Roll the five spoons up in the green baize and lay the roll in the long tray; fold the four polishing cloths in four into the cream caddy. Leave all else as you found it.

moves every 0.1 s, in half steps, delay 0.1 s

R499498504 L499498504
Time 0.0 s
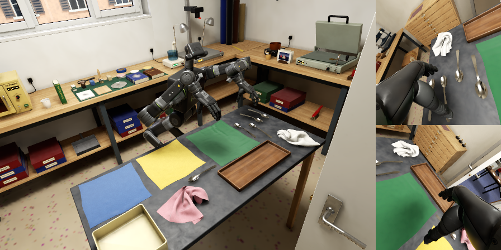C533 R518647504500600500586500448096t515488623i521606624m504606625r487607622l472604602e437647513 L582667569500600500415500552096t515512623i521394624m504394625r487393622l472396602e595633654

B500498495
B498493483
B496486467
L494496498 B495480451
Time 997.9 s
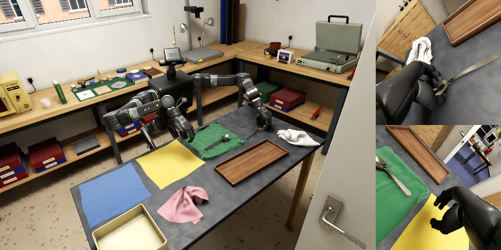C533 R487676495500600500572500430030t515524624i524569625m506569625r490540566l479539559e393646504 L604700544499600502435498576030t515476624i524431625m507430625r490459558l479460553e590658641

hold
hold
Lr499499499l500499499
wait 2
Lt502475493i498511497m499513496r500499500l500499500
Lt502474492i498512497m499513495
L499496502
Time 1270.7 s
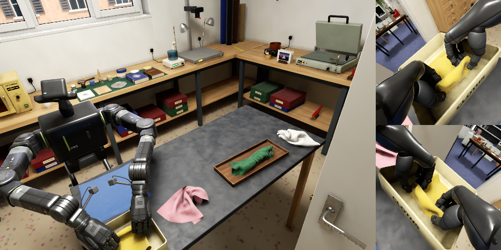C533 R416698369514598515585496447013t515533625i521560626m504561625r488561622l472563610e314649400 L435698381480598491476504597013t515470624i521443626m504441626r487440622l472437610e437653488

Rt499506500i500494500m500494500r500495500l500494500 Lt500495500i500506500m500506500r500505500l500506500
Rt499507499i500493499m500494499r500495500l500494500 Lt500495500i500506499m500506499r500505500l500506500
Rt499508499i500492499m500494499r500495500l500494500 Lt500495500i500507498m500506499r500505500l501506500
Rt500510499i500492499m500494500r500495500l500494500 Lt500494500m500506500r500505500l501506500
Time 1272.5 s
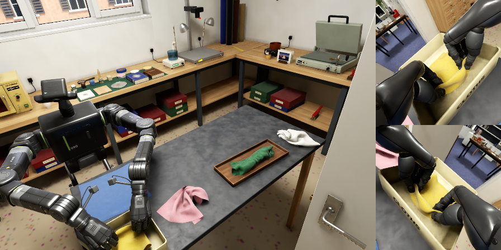C533 R416697370514598515585496447000t516538626i522553626m506552626r488547622l473549609e314649401 L435697381481598492476504597000t516464625i522449626m506449627r487453622l473451610e437653488

R503484499496496500500 L498484499500504496500
R503480499494496498500t503535484i497480491m499491495 L499478497498504495500
R505476498493498497500t501527489i498485494m499493496 L501476496495502496500
R505474493493498495500 L505474493493502495500
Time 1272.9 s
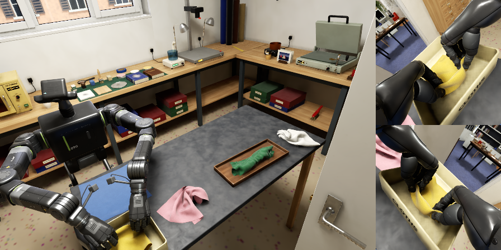C533 R417694368514598512586494450000t516538626i522553626m504552626r488547622l473549609e315648401 L435694380484598491479506598000t516464625i522449626m506449627r487453622l473451610e436652488

R508472490491500495500t502528489i497484493 L507472492492500493500
R509472486490500492500i496484493m500492496 L509470488490500492500
R513468483488500491500t502529488i497483493e509488505 L512468485488500491500
R514466480486500491500t503529488i500481493 L515466482486500491500
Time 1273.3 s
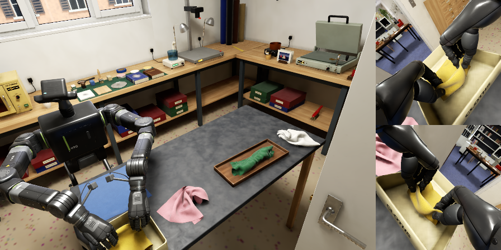C533 R419690366518598507586488451000t515539626i521554627m504553626r488547622l473549609e315647401 L437690378488598485480512597000t516464625i522449626m506449627r487453622l473451610e436650487

R517464478485500490500 L516466480485500488500
R517466478485500488500t502530487m501491495 L518466481483500487500
R515464476483500487500t505534485i500480491m502490495 L519466479483500487500
R516464474483500487500t507537482i501478490m502489494 L519464479483500487500
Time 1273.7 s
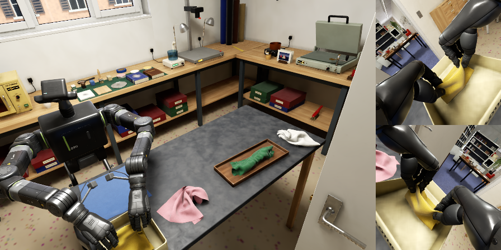C533 R423682360526597496585476453000t512539626i518553626m503553626r488547622l473549609e317644402 L441682372496597474481525595000t516464625i522449626m506449627r487453622l473451610e435649486

R516464474483500489500t507540480i501476489m502488494 L519464479485500488500
R516466474485500488500 L519464479485500490500
R515466476483500487500 L519466477483500489500
R516468474483500487500 L519468477483500487500
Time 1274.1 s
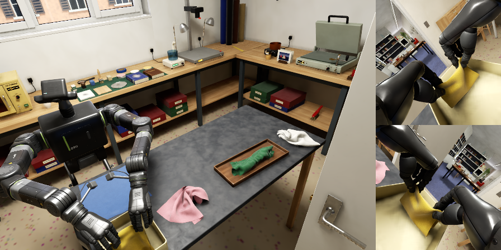C533 R427676355533593486582464456000t515540625i522554627m506554627r488547622l473549609e319644403 L445676367503593464484536592000t516464625i522449626m506449627r487453622l473451610e433648485

R518470475482500487500 L519470477483500487500e482496485
R519472473482500487500 L520470475482500487500
R519472473482500487500 L522472476482498487500
R519474473483502487500 L519476477483498487500
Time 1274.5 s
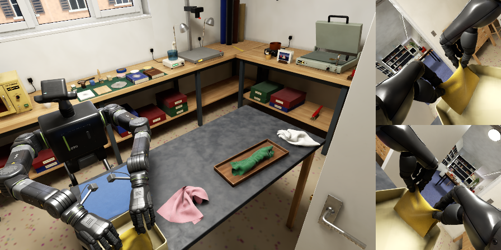C533 R431671349540589476579454461000t515540625i522554627m506554627r488547622l473549609e322645404 L449671362510589455487546588000t516464625i522449626m506449627r487453622l473451610e431647483

R515476476485502488500 L519478479485500488500
R511480483486500491500 L515480484486500491500
R507484488489500494500 L510486491489500494500
R504492495 L505490498493498495500
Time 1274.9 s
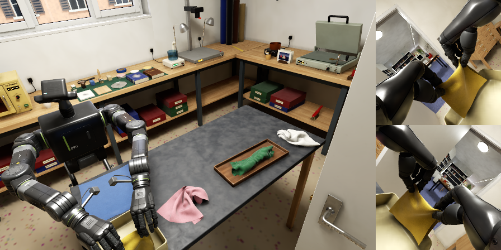C533 R435667344546583468576445465000t515540625i522554627m506554627r488547622l473549609e326647406 L452666357516583447490555583000t516464625i522449626m506449627r487453622l473451610e426648479

R500496500 L501496503
hold
hold
hold
R495500507499500497500 L497502507
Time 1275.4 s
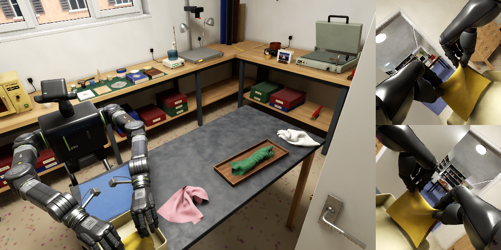C533 R435666343546582467575444466000t515540625i522554627m506554627r488547622l473549609e328648407 L453666356518582445490557582000t516464625i522449626m506449627r487453622l473451610e425649478

R495504509 L496504509
R494510511499500497500 L496510511498500499500
R493516512496500499500 L493516512496500499500
R491520518494500498500e476492489 L491522518495500496500
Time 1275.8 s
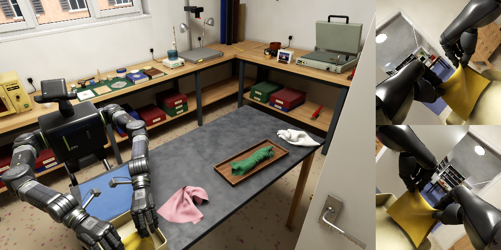C533 R435668344548581466574442466000t515540625i522554627m506554627r488547622l473549609e326648406 L453667356518581445490558581000t516464625i522449626m506449627r487453622l473451610e427649479

R486524520 L487526523495500496500
R481526527497500497500 L481526527495502496500
R478528530497500497500 L478530530
R477530534495500496500 L477530532496500499500
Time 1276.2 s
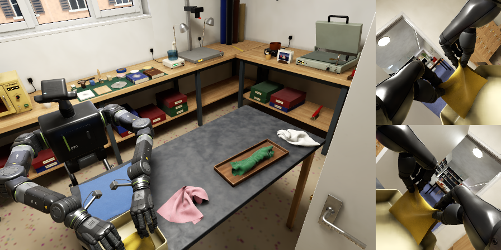C533 R433672347549579463573440468000t515540625i522554627m506554627r488547622l473549609e320646404 L451672360520579442492561579000t516464625i522449626m506449627r487453622l473451610e433650485

R477532534495500496500 L475530533496500499500
R477530532 L475528533495500496500e527536530
R477526532497500497500 L477526532495500496500
R478522530495500496500 L478522530495500496500
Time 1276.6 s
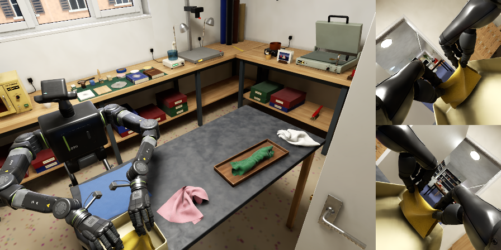C533 R429679353551577461572437470000t515540625i522554627m506554627r488547622l473549609e312653400 L446678366522577440493563577000t516464625i522449626m506449627r487453622l473451610e440656492

R479520528 L481522529
R479516528496500499500 L479518528497502497500
R479514528496500499500 L481514527
R479514526497500497500 L481514527496500499500
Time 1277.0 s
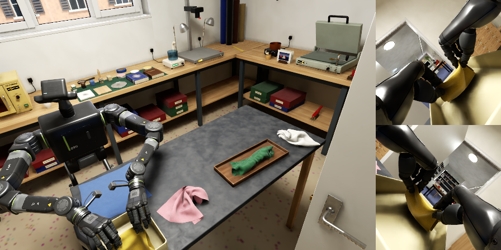C533 R425683358552575459571435471000t515540625i522554627m506554627r488547622l473549609e305661398 L442683371523575438495565576000t516464625i522449626m506449627r487453622l473451610e444664497

R481514527 L481512527
R479514526498498499500 L479516528499500497500
R481512527496498499500 L479512526497500497500
R482514525 L482512525
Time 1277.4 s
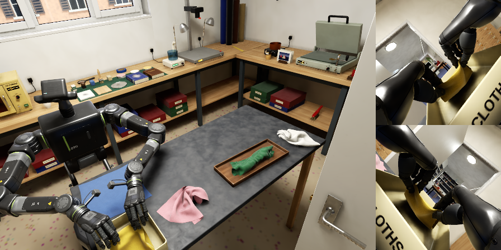C533 R421686364553573458570434473000t515540625i522554627m506554627r488547622l473549609e299668397 L438686377524573436496566575000t516464625i522449626m506449627r487453622l473451610e446670502

R485510522499500497500e485514501 L485510522
R489506517 L489506517
R491504512498500499500 L491504512498500499500
hold
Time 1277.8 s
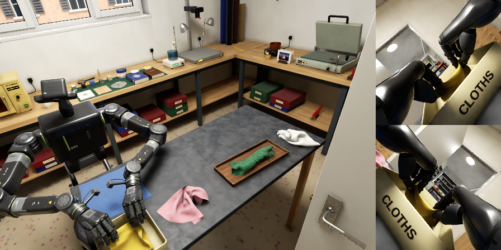C533 R419688367554572457569433474000t515540625i522554627m506554627r488547622l473549609e297670397 L436688380525572435496567574000t516464625i522449626m506449627r487453622l473451610e447673505

hold
L499498502
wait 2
Rt504535483i497478490m499489494r499502500l499501500 Lt503465484i497520491m499511494r500498500l499498500
Rt502518492i499490496m498497497r499508500l499506501 Lt501481492i499507496m499502496r500492500l498493500
Rt501498498i499504498m498506498r500513500l499512501 Lt499499498i499493499m499491499r499483502l498486500
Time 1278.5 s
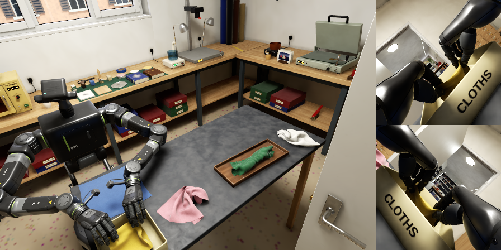C533 R419688367554572457569433474000t515540625i522554627m505554627r487547622l472549609e297670397 L436688380525572435496568574000t516464625i522450626m504449627r487453622l473451610e447674505

Rt500490499i499512500m499509499r500515500l500514500 Lt499506500i499491499m501487500r500488500l500486500
Rt500488499i499512499m500509499 Lt499509500i499487499m500489499r501491499
Rt500489500i499508499m500506500l500507499 Lr501496499l501495500
Rt500496500i500501499m500502500l500503500 Lt500503500i500495500m500499499
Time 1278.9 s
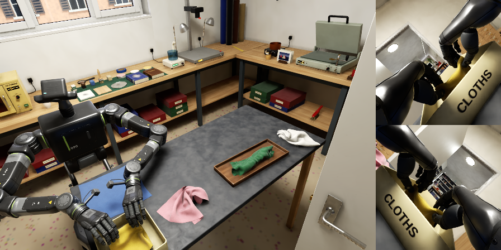C533 R419688367554572457569433474014t515533624i521563626m504562625r487562622l472563609e297670397 L436688380525572435496568574013t515467624i521441625m504438626r487439622l472437610e447674505

Ri500498500 Li500500501
Rt500502500
Rm500499500
Rt500501500
hold
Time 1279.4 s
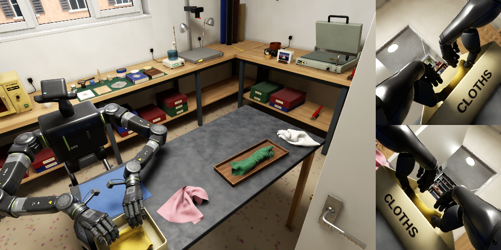C533 R419688367554572457569433474018t515530624i521563625m504563625r487564622l472566609e297670397 L436688380525572435496568574019t515470624i521436626m504436625r488436622l472435610e447674505

L497496503
R497496503 L497494503
R495492507 L495492507
R492488510 L494488511
R491484514 L492486514
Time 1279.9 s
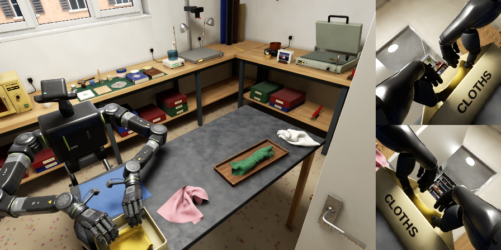C533 R418688368554572457569433474018t515530624i521563625m504563625r487564622l472566609e296670397 L435687380525572435496568574019t515470624i521436626m504436625r488436622l472435610e447674505

R488482515 L490482515
R485480516502500501500 L489480517504502501500e509476505
R484476515505500504500 L489476519506502502500e511468506
R483472517508500507500 L490470522509500505500
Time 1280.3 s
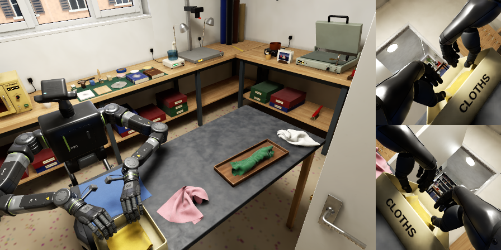C533 R416685370554573457569433473018t515530624i521563625m504563625r487564622l472566609e294669397 L434684383524573436496567575019t515470624i521436626m504436625r488436622l472435610e448672507

R482466519512500509500 L488468525512500509500
R480464518513500511500 L488464525515500510500
R478462518517500513500 L491462524517500513500
R478462513520500516500 L495462526520500514500
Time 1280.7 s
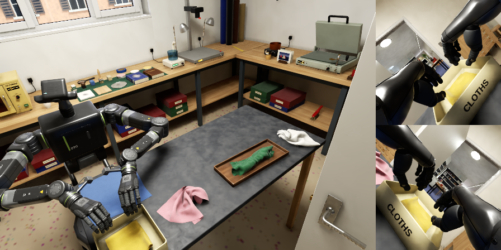C533 R412678374548580464574441467018t515530624i521563625m504563625r487564622l472566609e291659396 L431678389519580443492559581019t515470624i521436626m504436625r488436622l472435610e451662509

R477462510523500517500e493434502 L498462527522502515500
R476462506525498520500 L501462526525502518500
R474460505526500521500 L503460525526500521500
R475464503527500519500 L504464523526500521500
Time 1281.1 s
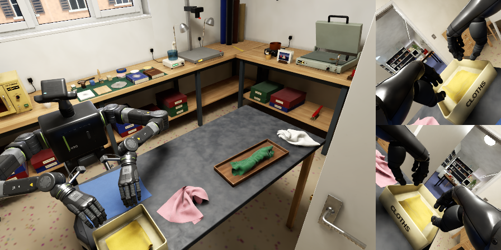C533 R407671376537590479580457459018t515530624i521563625m504563625r487564622l472566609e290646396 L431671394508590457486543589019t515470624i521436626m504436625r488436622l472435610e451651510

R479468505525500518500 L502466522525500518500
R483474504518500513500 L500474517520500514500e493468495
R489480507514500509500 L500480513513500511500
R492488503509500505500 L499488508
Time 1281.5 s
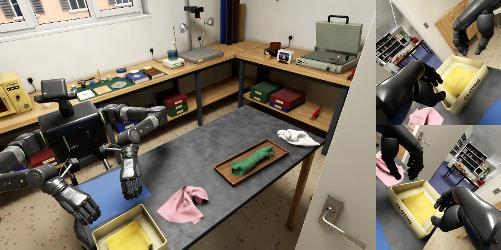C533 R403667377529595491584470454018t515530624i521563625m504563625r487564622l472566609e291642397 L431667397500595470482530594019t515470624i521436626m504436625r488436622l472435610e450646509

R497492503 L500494506503498503500
hold
L499498502500500500500
hold
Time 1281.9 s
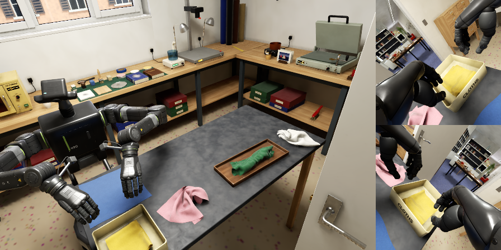C533 R403666377527596493584473453018t515530624i521563625m504563625r487564622l472566609e291641397 L432666398498596472481527594019t515470624i521436626m504436625r488436622l472435610e450644509

hold
R493498506499502502500t500497500i500503500m500504500r500503500l500503500 L498498510503498499500t500503500i500497499m500497500r500497500l500496500
R488498515500506504500t500491500i500509500m500509500r500509500l500509500 L496498522504494500500t500508500i500492499m500491500r500491500l500491500
R477498528502512507500t500486500i500514500m500514500r501511500l500513500 L495496541508488501500t500514500i500486500m500486500r500486500l500488500
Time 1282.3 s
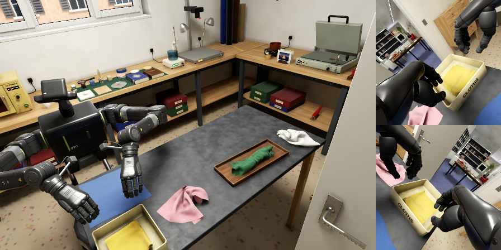C533 R402666378527596493584473453021t515529624i521565625m504565625r487565622l472567609e291641397 L431666399498596473481526595021t515471624i521435625m504435625r488435622l472433610e450644509

R468498539505518510500t500488500i500512500m500512500r500512500l500512500e490476505 L493496557511484500500t500512500r500488500l501488499
R460498549505522515500r500508500e489470507 L492496572515478501500
R454498555506524517500e493466508 L489500581517476500500
R452502559507522515500 L488504583518476503500l500499500
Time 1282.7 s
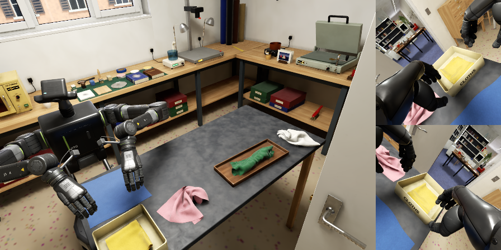C533 R396666385518598493579481442047t515516624i521578625m504578625r487578622l472580609e289637398 L430666411500598480469519593046t515484624i521422626m504422625r488421622l473420609e452642514

R452508559506520513500 L484510582516480502500
R455514558505518510500 L484514577512482502500e508492535
R456520560503516510500 L481520574510484502500e508494535
R455524562503516508500 L477524573508484501500e507496533
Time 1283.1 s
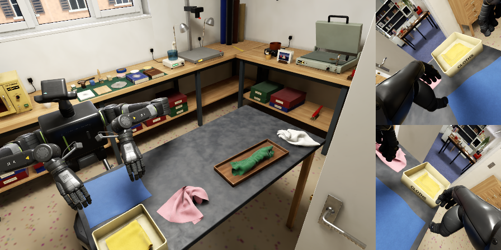C533 R386668397510599495571489431048t515516624i521578625m504579625r487579622l472581609e287633399 L428669427502599489456511589047t515485624i521422626m504422625r488421622l473419609e454639522

R455528562504514506500 L475528572506486500500e506500530
R456528560502514505500 L476528570506486500500
R457528558502514505500 L478528569506486500500
R461524554502512505500 L480524565506488500500
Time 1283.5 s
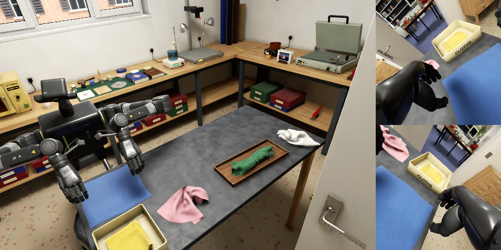C533 R378674409506600496564493424048t515516624i521578625m504579625r487579622l472581609e285631399 L424674441502600493447507585047t515485624i521422626m504422625r488421622l473419609e455639529

R465520547502510505500 L481520555506490500500
R474514535502508505500 L484514541504492501500
R483508523501506503500 L490508526504494501500
R491504512 L495504513
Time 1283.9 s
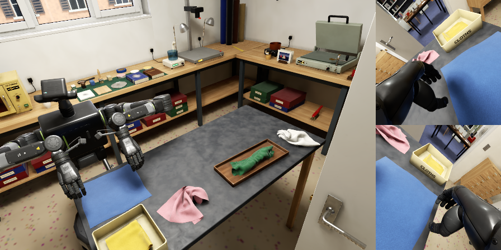C533 R372678417503600497559496419048t515516624i521578625m504579625r487579622l472581609e286631400 L421678451502600496442505581047t515485624i521422626m504422625r488421622l473419609e456640533

hold
hold
hold
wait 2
R497504501 L497502501
